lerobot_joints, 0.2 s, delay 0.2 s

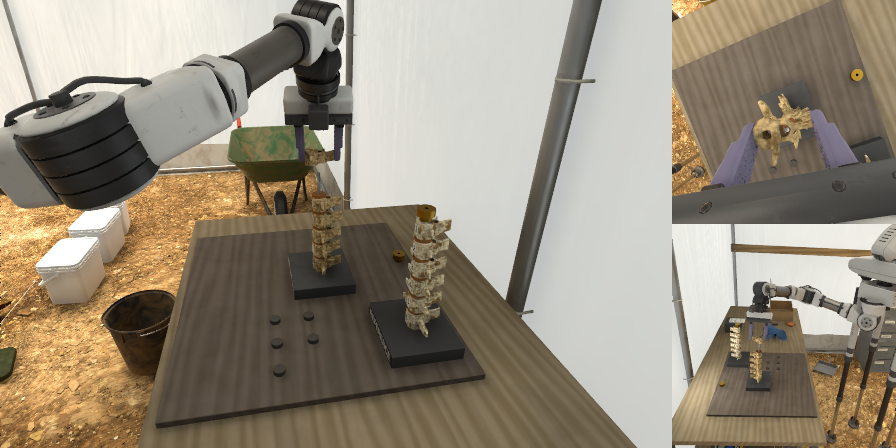R joints 67 100 -76 81 -72 87 -29, 803 -196 277, 24 24 -94, 72 -69 0, 53. Torso joints 679. Base. Camera 293 -732 502, 64 62 -45, 70 -72 0
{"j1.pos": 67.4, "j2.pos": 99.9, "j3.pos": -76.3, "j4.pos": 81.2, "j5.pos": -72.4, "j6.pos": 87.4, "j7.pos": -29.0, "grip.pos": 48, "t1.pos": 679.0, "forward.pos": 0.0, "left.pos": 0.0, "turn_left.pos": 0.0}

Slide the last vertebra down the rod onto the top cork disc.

{"j1.pos": 68.8, "j2.pos": 98.8, "j3.pos": -75.2, "j4.pos": 79.2, "j5.pos": -70.9, "j6.pos": 90.6, "j7.pos": -39.8, "grip.pos": 39, "t1.pos": 679.0, "forward.pos": 0.1, "left.pos": 0.1, "turn_left.pos": 0.0}
